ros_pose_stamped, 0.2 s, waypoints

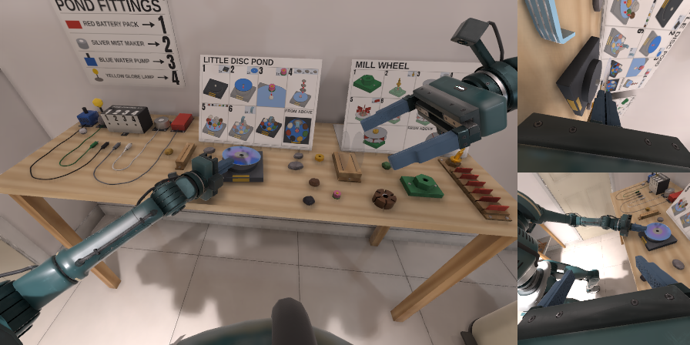R 427 -146 279, -10 84 -54, 99 6 -9, 110. L 601 155 64, 89 -43 -18, 15 -9 98, 0. Base. Camera 113 10 466, 75 9 -66, 12 -99 0
right_pose: {position: {x: 0.4266, y: -0.1457, z: 0.2786}, orientation: {x: -0.618, y: -0.623, z: -0.297, w: 0.376}}
right_gripper: {position: 0.1100}
left_pose: {position: {x: 0.6013, y: 0.1550, z: 0.0639}, orientation: {x: 0.653, y: 0.402, z: 0.344, w: 0.542}}
left_gripper: {position: 0.0004}
base: {forward: 0.0000, left: 0.0000, turn_left: 0.000}

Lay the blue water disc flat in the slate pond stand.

right_pose: {position: {x: 0.4266, y: -0.1458, z: 0.2786}, orientation: {x: -0.618, y: -0.623, z: -0.297, w: 0.376}}
left_pose: {position: {x: 0.6032, y: 0.1552, z: 0.0519}, orientation: {x: 0.655, y: 0.400, z: 0.343, w: 0.541}}
left_gripper: {position: 0.0334}
